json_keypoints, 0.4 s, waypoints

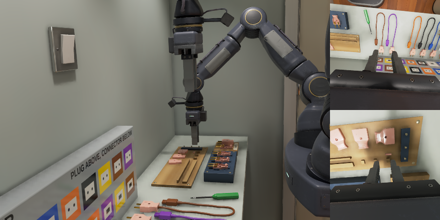R 490 -204 61, 0 1 -100, 0 -100 -1, 25. L 413 269 327, -1 0 -100, 0 100 0, 30. Base. Camera 269 1054 417, 25 -95 -18, -97 -25 -5
{"right": {"points": [490.2, -204.7, 181.1, 489.8, -181.5, 61.3, 489.7, -226.4, 61.0]}, "left": {"points": [413.4, 269.2, 446.5, 412.8, 293.7, 326.4, 412.8, 244.0, 326.6]}, "base": [0.0, 0.0, 0.000]}

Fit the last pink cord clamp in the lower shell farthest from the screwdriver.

{"right": {"points": [499.4, -213.7, 153.7, 499.5, -190.8, 33.7, 499.4, -235.7, 33.6]}, "left": {"points": [413.6, 269.2, 446.5, 413.0, 293.6, 326.4, 412.9, 243.9, 326.6]}}
